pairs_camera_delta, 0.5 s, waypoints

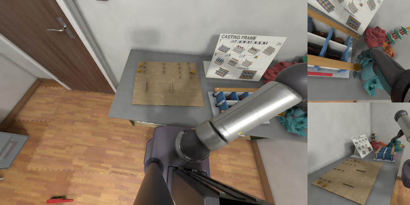R 742 58 587, 0 46 89, 36 -83 43, 34, tips 15 22 124, 24 71 125, 7 72 125, -10 40 66, -22 39 59. Base. Camera 672, 0 -45 -90

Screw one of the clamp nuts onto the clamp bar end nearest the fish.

position x=+1 y=+2 z=+3 rotation rx=+0.8 ry=-26.9 rz=-53.1 grip=-13 thumb thumb_x=+0 thumb_y=+6 thumb_z=+0 index index_x=+0 index_y=-9 index_z=+0 middle middle_x=+0 middle_y=-8 middle_z=+0 little little_x=+0 little_y=+0 little_z=+0 | base forward=+0 left=+0 turn_left=+0.0
